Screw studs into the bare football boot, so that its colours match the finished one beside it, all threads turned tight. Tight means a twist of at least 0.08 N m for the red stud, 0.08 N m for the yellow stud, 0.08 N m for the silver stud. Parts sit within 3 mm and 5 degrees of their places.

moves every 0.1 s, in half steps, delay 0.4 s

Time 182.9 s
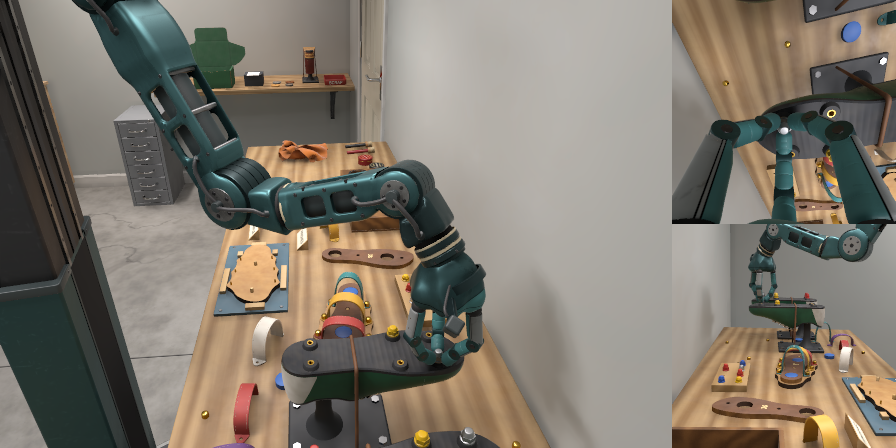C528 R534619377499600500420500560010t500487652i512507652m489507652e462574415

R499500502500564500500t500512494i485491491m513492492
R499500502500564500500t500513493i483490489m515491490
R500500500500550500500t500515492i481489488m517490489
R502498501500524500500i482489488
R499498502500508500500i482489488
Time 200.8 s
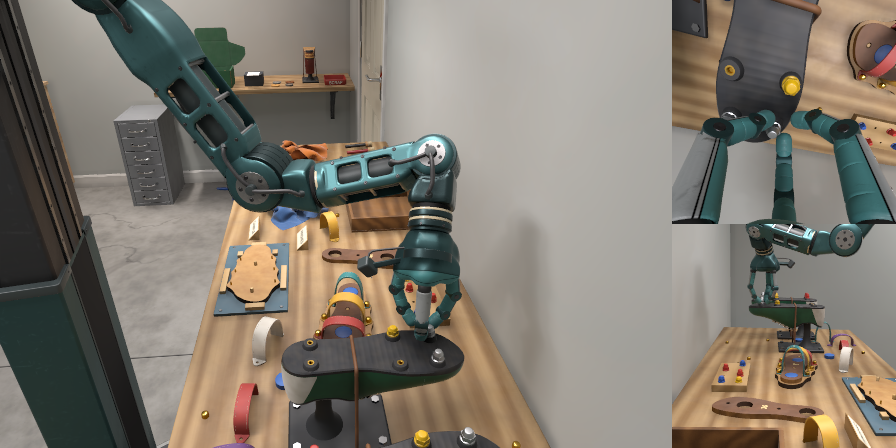C528 R530618392501600500521500598020t500481653i515509653m484509653e470571423

Rm502499499
R497498503
hold
R503500503
Rm499500501
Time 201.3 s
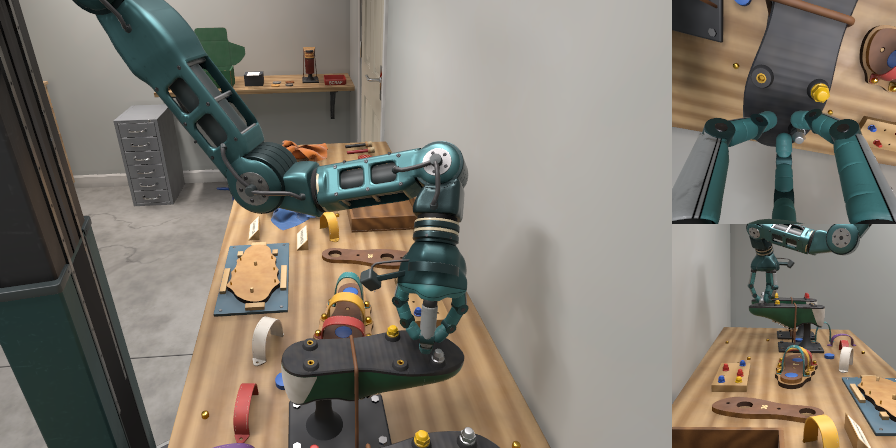C528 R531618385500600500521500598018t500482652i515509653m485509652e471569419

hold
hold
hold
R516500514
R532500522m500500499
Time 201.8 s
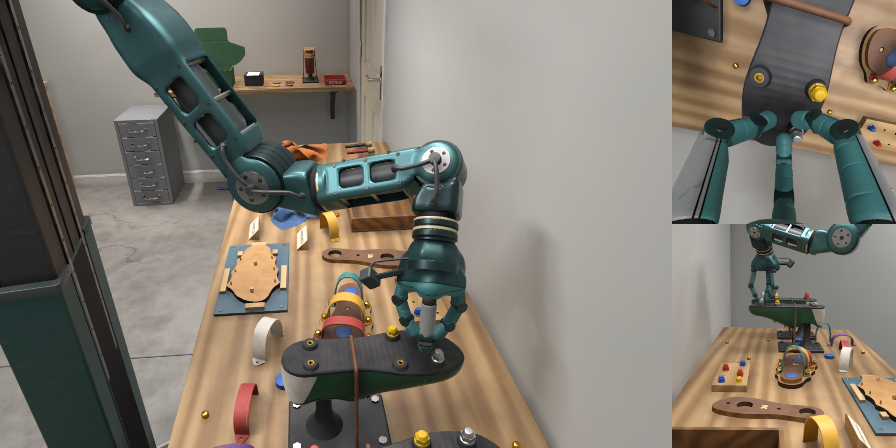C528 R531618385500600500521500598019t500482652i515509653m485509652e471569419

R542500526
R540500525
R499498527i495497498
R454500526
R452500514i499500499
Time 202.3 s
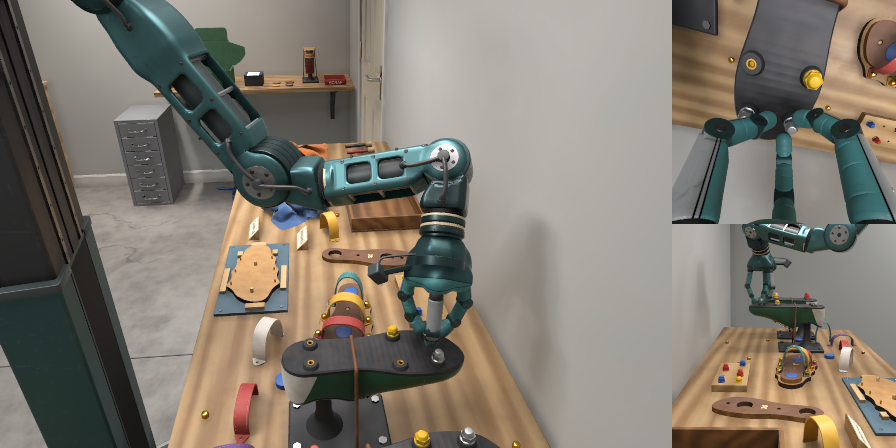C528 R536618389500600500521500598022t500482652i520511654m484509652e476566420

R463506502
R486504469t500507498
R502502443t500504499
R519502464t500501500m502499500
R532504501m506497499
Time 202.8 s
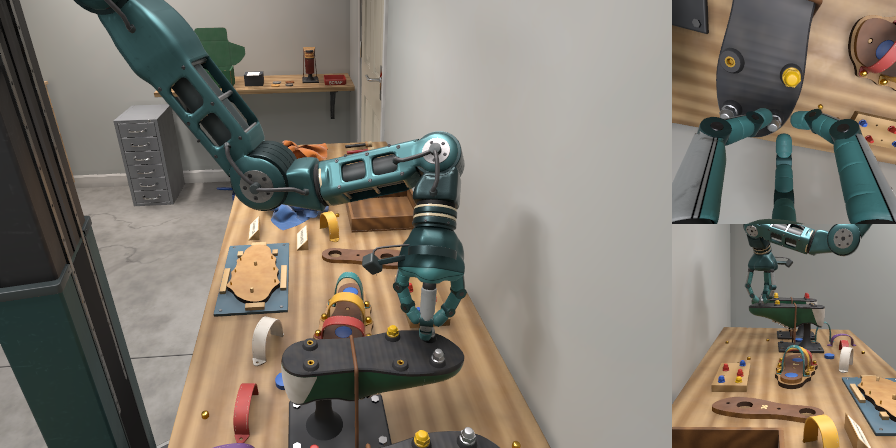C528 R531618393500600499521500598022t500478653i515509652m484509652e471570423

R540500523t500499500m504498499
R538498529i498499500m501499500
R501498532
R459500530i495497498
R454502515i498499500
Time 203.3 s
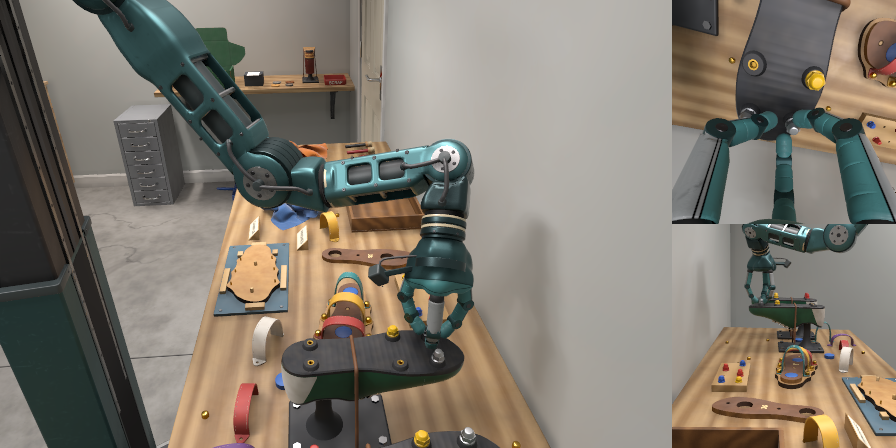C528 R536619388499600500521500598023t500483652i521512654m485509653e476566420

R462508499t500505499
R482506468t500507498
R501500445t500504499
R519500466t500501500i501500500
R533502502m507496497
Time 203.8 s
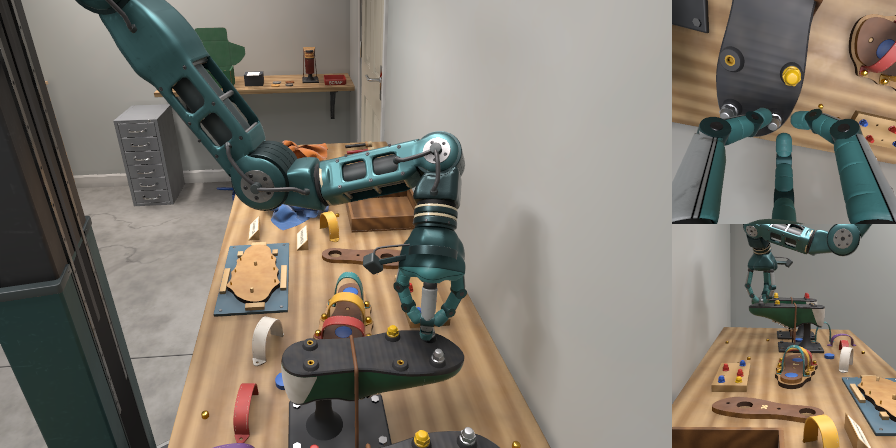C528 R531618392500600500521500598021t500479653i515509653m485509653e470571423

R541500521t500499501
R539498527t500499500i498499499m501499499
R499498532i494496497
R457500529
R454502515i499499500
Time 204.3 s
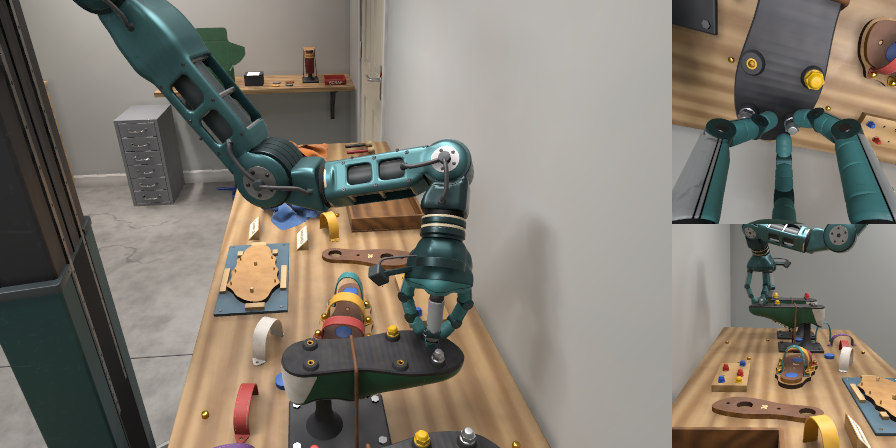C528 R536619389500600500521500598023t500483653i521512655m485509652e476566420

R464508500
R484504469t500508498
R501500445
R519500464t500501500m502499500
R532502501t500499500m507496498
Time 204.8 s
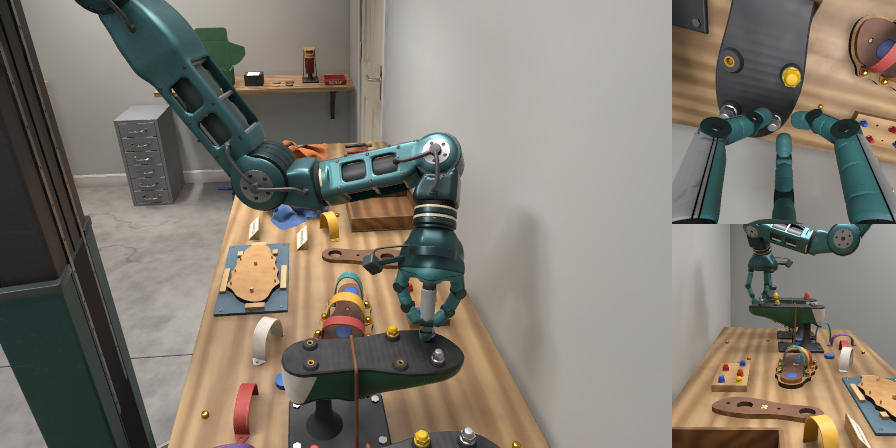C528 R531619392500600500521500598021t500479653i516509653m485509652e470570423

R541500521
R537496526t500499500m501499499
R499496532i493496497
R456500529m499500500
R454502515i499499499
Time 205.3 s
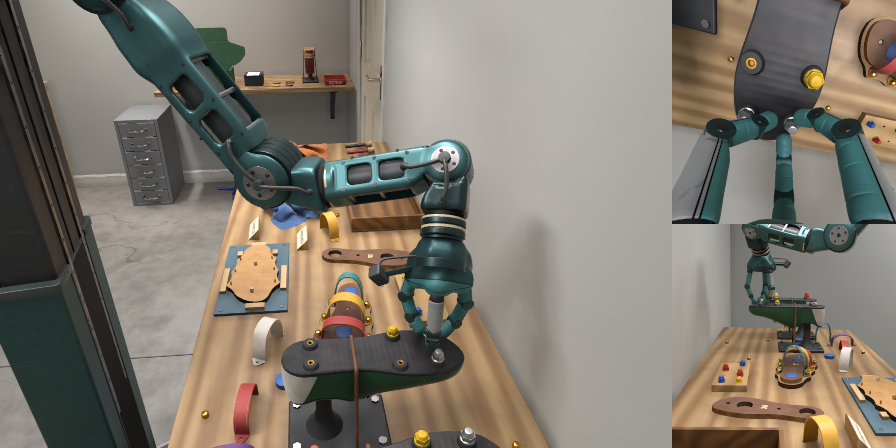C528 R536619389499600500521500598023t500483652i521512655m485509653e476566420

R461510501
R484508473t500505499
R503502452
R516502474
R519506505499494502500m505497499
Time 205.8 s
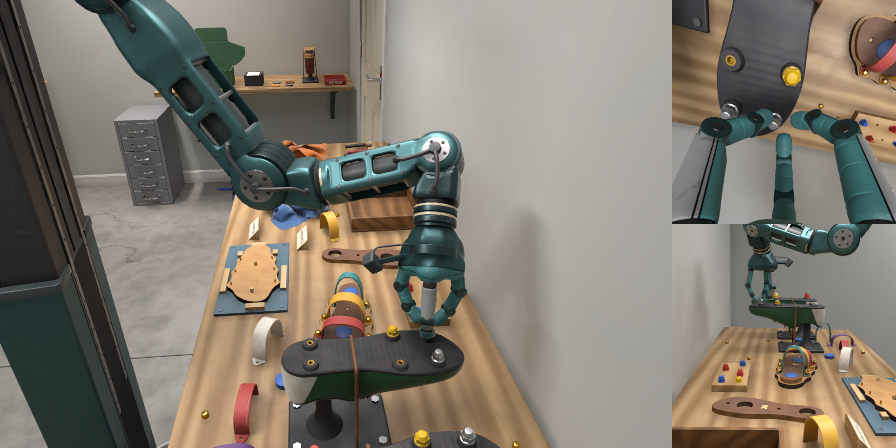C528 R531618393500600499521500598020t500480653i515509652m485509652e470571423

R512504513500456500500t500499500m505497499
R503500510500414500500m501499500
R496498505500394500500
R497498503501390498500
R500500500501390498500
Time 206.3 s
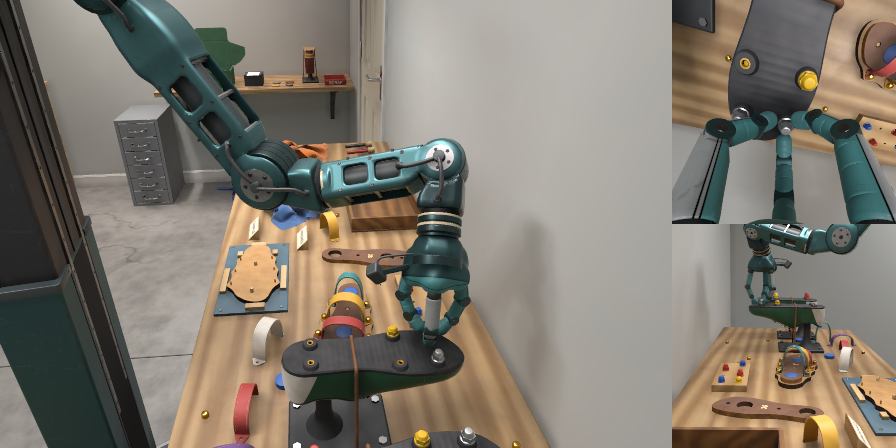C528 R534619389500600500515500599019t500483652i515509652m484509653e472569421

R501502496498398499500t500501500
R502500494498436499500
R501500498501476498500
hold
hold
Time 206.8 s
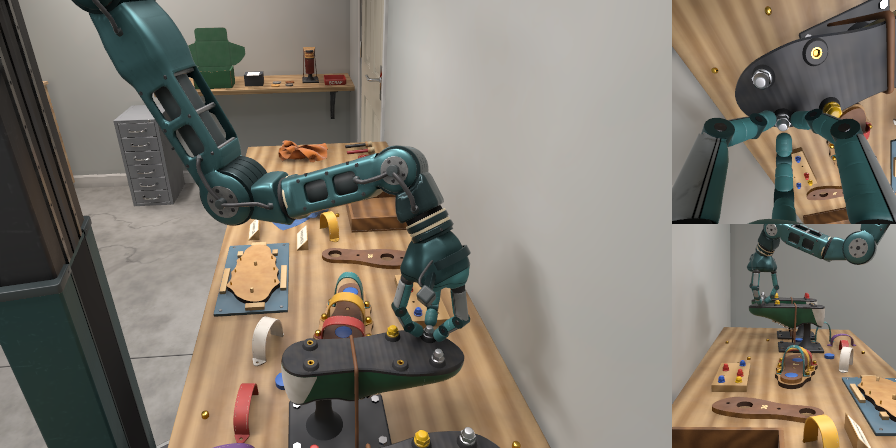C528 R533619391500600500426500567019t500481653i515509652m485509653e460576421

hold
hold
R499500497
R497502497
R499502497
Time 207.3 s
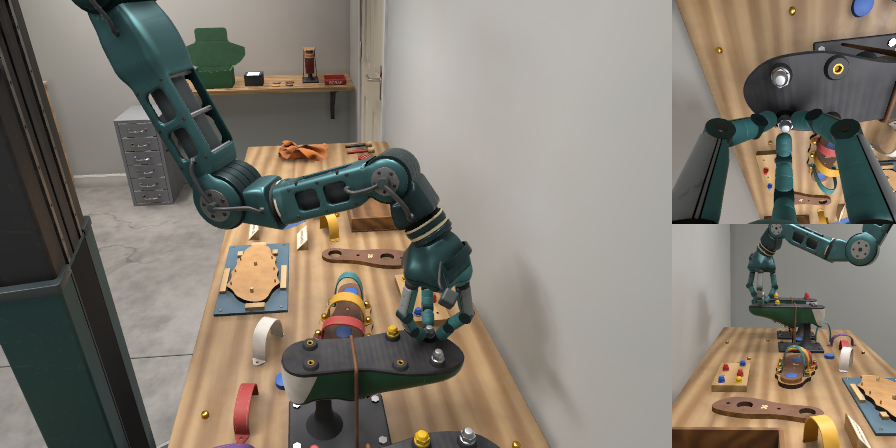C528 R534619390501600500414501552019t500482653i515509652m485509653e458577420

hold
hold
hold
Rt500505500i496498501m505497500
hold
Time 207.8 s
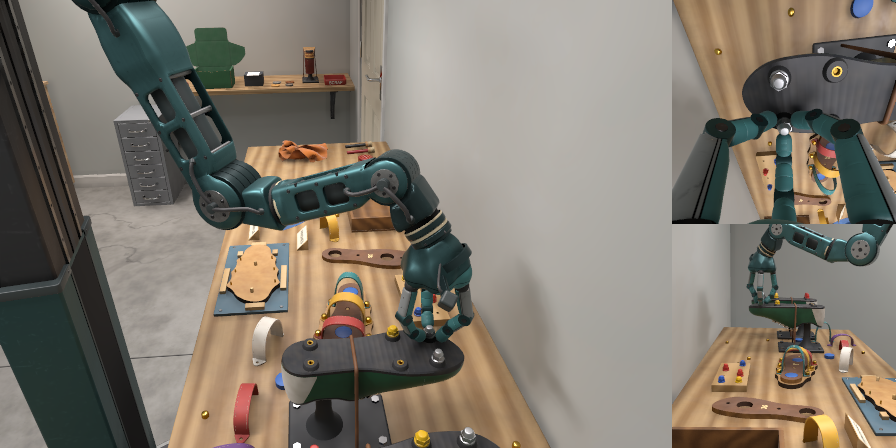C528 R533619390501600500415500552019t500482653i515509652m485509653e457577420

Rt500505500i496498500m505497500
Rt500501500i498499499m502499499
Rt500506497i491495495m509495495
Rt500511494i484491491m515491491
Rt500515491i480488487m520488486
Rm520489487
hold
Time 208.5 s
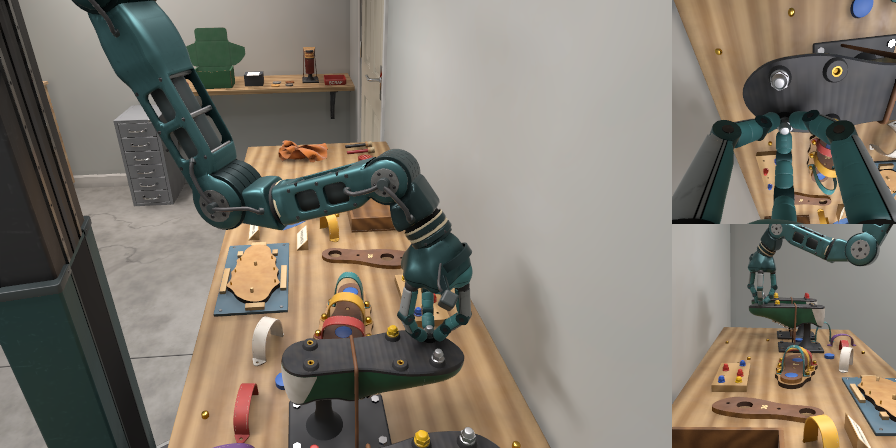C528 R533619390501600500415500552012t500486653i513508653m488507653e457577420

Rt500514493
R500498500500512500500
R500498500499536502500
R500498500497556501500
R500500500498564499500
R500500500500564500500
R500500500500564500500
R500500500500552500500
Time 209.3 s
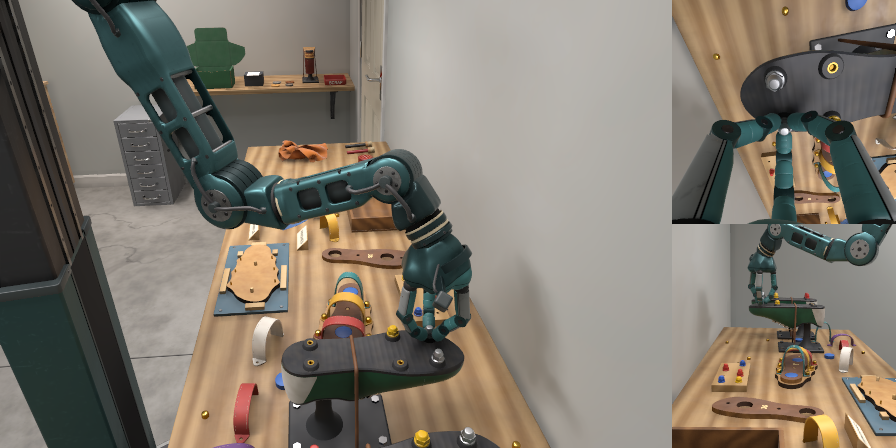C528 R533619390500600501425499566009t500488652i512507652m489506652e459576421

R500500500498526499500
R500500500500508500500
hold
hold
R500500500499530502500t500515492i482489489m518489488
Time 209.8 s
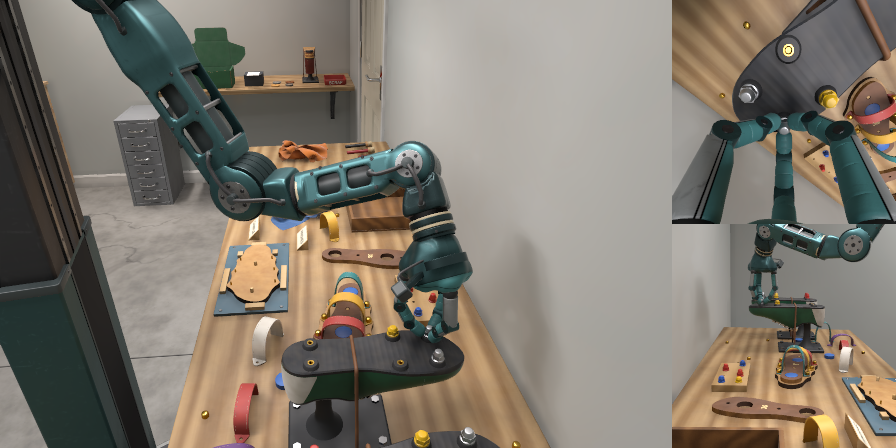C528 R533619390501600500468500595009t500487652i512507652m489506652e464574422

R500500500500560500500
R502500501500572500500
R501500503500566500500
R501500503500542500500
R503500503
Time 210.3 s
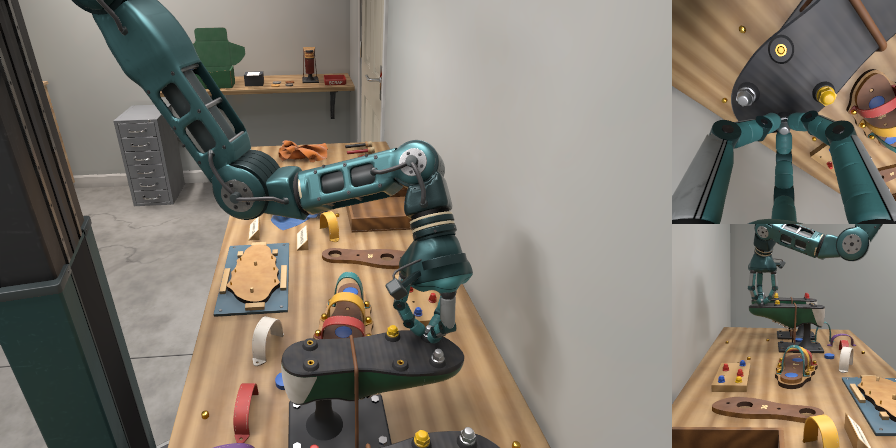C528 R533619390500600500477500597010t500487652i512507652m488507652e466573422

Rt500513493i481489488m521488487
hold
Rt500510495i485491491m516491491
Rt500504498i495497497m505497497
R501496503t500499500i501500500m499500500
